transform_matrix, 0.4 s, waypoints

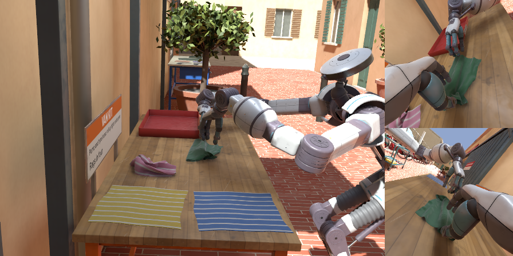R 822 -67 916, 4 45 -89, 7 89 45, 55, tips 21 20 153, 30 95 155, 6 95 154. L 802 149 948, 3 -2 -100, -58 81 -3, 49, tips 21 -23 153, 30 -93 155, 6 -93 155. Base. Camera 881 1900 1459, 0 -97 -26, -100 -2 4
right matrix: -0.997 0.066 0.035 0.822 0.074 0.892 0.445 -0.067 -0.002 0.446 -0.895 0.916; gripper: 0.055; thumb: 0.021 0.020 0.153; index: 0.030 0.095 0.155; middle: 0.006 0.095 0.154
left matrix: -0.813 -0.582 0.027 0.802 -0.582 0.813 -0.021 0.149 -0.009 -0.033 -0.999 0.948; gripper: 0.049; thumb: 0.021 -0.023 0.153; index: 0.030 -0.093 0.155; middle: 0.006 -0.093 0.155
base: 0.000 0.000 0.000

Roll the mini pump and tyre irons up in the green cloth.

right matrix: -0.971 0.238 0.011 0.761 0.239 0.971 0.032 -0.033 -0.003 0.033 -0.999 0.926; middle: 0.006 0.096 0.154
left matrix: -0.832 -0.554 0.026 0.801 -0.555 0.832 -0.022 0.149 -0.010 -0.032 -0.999 0.946; gripper: 0.050; thumb: 0.022 -0.024 0.154; middle: 0.006 -0.093 0.154
